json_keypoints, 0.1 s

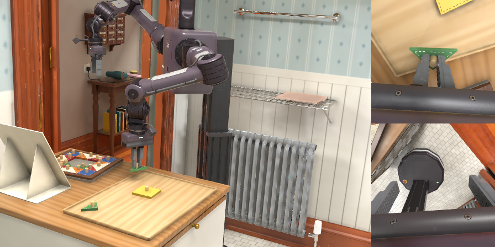R 422 -160 338, -4 3 -100, 10 -99 -4, 110. L 324 376 78, 0 0 -100, 93 36 0, 11. Base. Camera 631 2052 682, -27 -93 -25, -96 27 5
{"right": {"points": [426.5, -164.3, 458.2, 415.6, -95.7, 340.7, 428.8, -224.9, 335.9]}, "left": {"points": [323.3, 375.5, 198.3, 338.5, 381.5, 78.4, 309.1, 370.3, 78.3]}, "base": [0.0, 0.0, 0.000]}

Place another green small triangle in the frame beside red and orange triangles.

{"right": {"points": [427.6, -164.5, 457.7, 416.7, -95.7, 340.3, 429.9, -224.9, 335.3]}, "left": {"points": [353.1, 339.9, 197.8, 362.4, 343.5, 77.8, 343.1, 337.0, 77.8]}, "base": [0.1, 0.1, 0.000]}
